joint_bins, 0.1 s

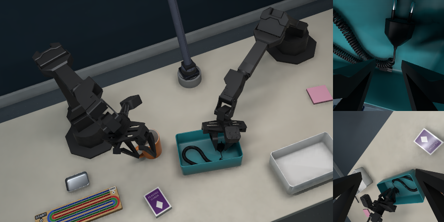R joints 12 -10 89 16 74 -124, 432 -337 313, 37 35 -86, -61 -60 -51, 66. L joints 61 45 57 -7 54 47, 386 -69 50, 29 -30 -91, 32 93 -21, 32. Camera 979 -402 1214, -58 16 -80, 42 90 -12

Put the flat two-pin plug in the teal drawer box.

128 128 128 128 128 128 255 128 124 128 129 132 127 123
